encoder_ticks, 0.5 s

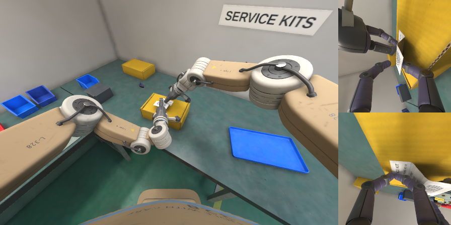R joints 96 -3 -117 51 -35 8 4, 604 12 889, 43 41 -80, -83 52 -18, 0, tips 0 -8 145, 0 5 145. L joints 78 -2 -130 89 60 -95 66, 530 42 917, 96 5 -26, -27 8 -96, 18, tips 0 19 146, 0 -16 146. Torso joints 463. Base. Head 0 48. Camera 103 0 1330, 67 0 -75, 0 -100 0
3140,2010,722,2629,1646,2139,2098,0,0,-8,145,0,5,145,2932,2024,563,3064,2730,970,2796,18,0,19,146,0,-16,146,463,0,0,2048,2047,2595

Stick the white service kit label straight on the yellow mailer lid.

3136,2008,719,2624,1645,2140,2097,0,0,-7,144,0,5,145,2946,2018,541,3073,2738,956,2811,20,0,21,147,0,-16,146,463,0,0,2048,2047,2595
